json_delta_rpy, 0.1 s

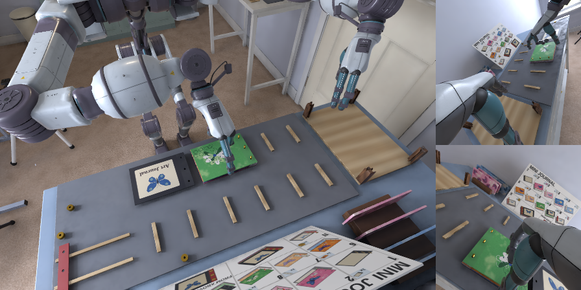R 724 77 863, 0 0 -100, 100 0 0, 82, tips 12 -9 152, 28 37 112, 6 152 151. L 733 491 941, -1 0 -100, -72 69 0, 119, tips 22 14 152, 30 -130 154, 6 -130 154. Base. Camera 1129 -100 1449, -56 23 -80, 41 91 -3

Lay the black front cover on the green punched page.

{"right": {"position": {"x": -1.7, "y": -19.8, "z": 0.9}, "index": {"index_x": 0.0, "index_y": 0.1, "index_z": -1.7}}}
